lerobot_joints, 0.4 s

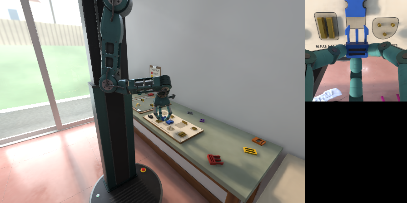R joints -54 -17 114 41 -98 91, 132 198 71, -1 1 -100, 86 -51 -1, 22, tips 0 -24 152, 24 14 152, -5 3 151. Torso joints 786. Base. Camera 700 -274 463, -76 55 -36, 58 81 0
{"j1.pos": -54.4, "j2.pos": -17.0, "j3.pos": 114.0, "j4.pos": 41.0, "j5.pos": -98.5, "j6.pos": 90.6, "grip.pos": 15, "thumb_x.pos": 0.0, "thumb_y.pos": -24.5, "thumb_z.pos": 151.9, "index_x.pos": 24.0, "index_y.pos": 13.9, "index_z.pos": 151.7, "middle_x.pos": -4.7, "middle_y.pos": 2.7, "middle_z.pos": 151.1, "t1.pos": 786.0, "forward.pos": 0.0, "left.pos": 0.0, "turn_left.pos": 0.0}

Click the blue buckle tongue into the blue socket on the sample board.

{"j1.pos": -54.9, "j2.pos": -18.1, "j3.pos": 110.1, "j4.pos": 40.6, "j5.pos": -93.1, "j6.pos": 85.6, "grip.pos": 4, "thumb_x.pos": 0.0, "thumb_y.pos": -19.3, "thumb_z.pos": 149.8, "index_x.pos": 15.9, "index_y.pos": 11.8, "index_z.pos": 148.6, "middle_x.pos": -2.2, "middle_y.pos": 1.4, "middle_z.pos": 149.6, "t1.pos": 785.9, "forward.pos": 0.1, "left.pos": 0.0, "turn_left.pos": 0.0}
